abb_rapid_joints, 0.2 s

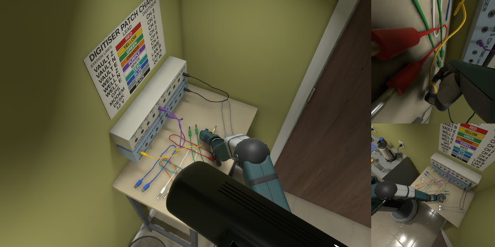R joints -43 65 90 -35 -64, 585 454 856, 78 -2 -63, 2 100 0, 2, tips 18 34 106, 19 57 109, 7 45 64. Torso joints 713. Base. Camera -107 192 2004, 49 29 -82, 46 -89 -4
MoveAbsJ [-42.8,65.0,90.3,-35.2,-64.2], vmax, fine, tool0;
g_MoveTo 2.2;
Set_thumb [18.3,33.6,106.5];
Set_index [18.6,56.8,108.8];
Set_middle [6.6,44.7,63.5];
Set_torso [712.6];
Set_base [0.0,0.0,0.0];

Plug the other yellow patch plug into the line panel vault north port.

MoveAbsJ [-42.7,65.0,90.5,-35.6,-64.1], vmax, fine, tool0;
g_MoveTo 0.0;
Set_thumb [18.8,50.5,96.5];
Set_index [21.8,38.9,96.8];
Set_middle [6.6,45.5,62.7];
